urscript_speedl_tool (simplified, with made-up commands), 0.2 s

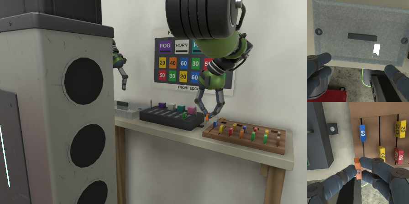R 199 188 686, 0 100 0, 83 -1 -55, 2, tips 0 -9 144, 12 10 147, -12 10 147. L -177 132 943, 1 100 4, 84 1 -55, 80, tips 0 50 145, 12 -48 147, -12 -48 147. Base. Camera 1118, 0 22 98, 100 -1 0

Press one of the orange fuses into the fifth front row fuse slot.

right: speedl(in_tool([0.022, -0.187, -0.081, -0.15, 0.00, 0.00]), a=5)
right: rq_move(255)
right: set_thumb([0.000, -0.005, 0.002])
right: set_index([0.000, -0.005, 0.000])
right: set_middle([0.000, -0.005, -0.001])
left: speedl(in_tool([0.000, 0.000, 0.000, 0.00, 0.00, 0.00]), a=5)
left: rq_move(92)
left: set_thumb([0.000, 0.000, 0.000])
left: set_index([0.000, 0.000, 0.000])
left: set_middle([0.000, 0.000, 0.000])
set_base([0.000, 0.000, 0.00])
